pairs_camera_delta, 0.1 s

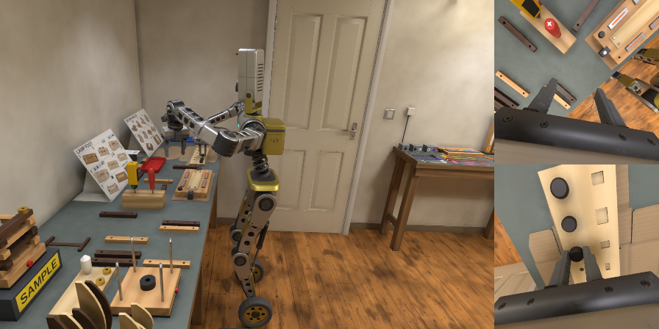R -310 -74 2114, -6 93 35, -100 -4 -4, 22. L -321 -52 1346, -13 87 47, 84 -15 52, 64. Base. Camera 742, 5 -93 -35

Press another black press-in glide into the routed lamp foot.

R: position x=+2 y=-31 z=-13 grip=-9 | L: position x=+0 y=+0 z=+0 | base forward=+0 left=+0 turn_left=+0.0
